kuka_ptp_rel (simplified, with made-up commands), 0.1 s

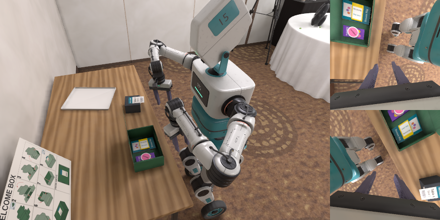R joints 101 49 -88 130 112 -94 27, 282 -171 202, -17 0 -98, 80 -58 -14, 66. L joints 96 50 -83 130 110 -98 12, 286 173 201, -17 0 -98, -93 -34 16, 50. Torso joints 351. Base. Camera 526 747 953, -20 -74 -65, -97 26 0

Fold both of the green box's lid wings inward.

R: PTP_REL {A1 -0.05, A2 -0.13, A3 -0.03, A4 -0.19, A5 -0.04, A6 0.00, A7 -0.07}
L: PTP_REL {A1 -0.03, A2 0.02, A3 -0.01, A4 -0.08, A5 -0.01, A6 -0.03, A7 -0.10}
SET_base({forward -0.1, left 0.0, turn_left -0.72})
